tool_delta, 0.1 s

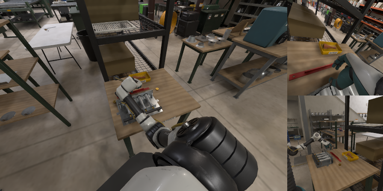R -81 556 584, -15 97 20, 38 -13 91, 33, tips 15 23 124, 24 71 125, 6 71 125, -10 40 66, -22 39 60. Base. Head -42 47. Camera 682, 0 73 68, 100 0 0

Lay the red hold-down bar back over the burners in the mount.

R508514506502498481499t500500500i500500500m500500500r500500500l500500500 B500500500
